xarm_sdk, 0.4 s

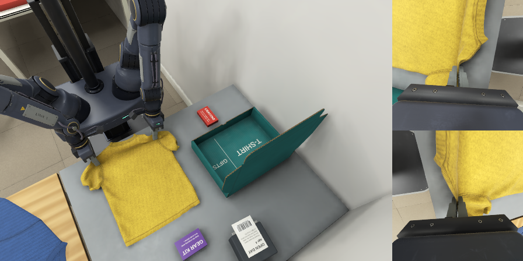R 315 -137 26, 28 5 -96, 96 0 28, 3. L 333 125 26, 28 -23 -93, -96 0 -29, 4. Base. Camera 887 -8 985, -43 27 -86, 53 85 0
right.set_servo_cartesian([315.4, -137.1, 26.2, 163.5, -2.7, 91.1])
right.set_gripper_position(20)
left.set_servo_cartesian([333.3, 124.7, 26.4, -162.9, -12.5, -93.8])
left.set_gripper_position(29)
base.move(0.0, 0.0, 0.0)

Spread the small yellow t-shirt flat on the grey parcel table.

right.set_servo_cartesian([313.8, -137.9, 23.3, 164.0, -2.7, 91.0])
right.set_gripper_position(2)
left.set_servo_cartesian([331.0, 124.8, 23.8, -163.3, -12.4, -93.7])
left.set_gripper_position(16)
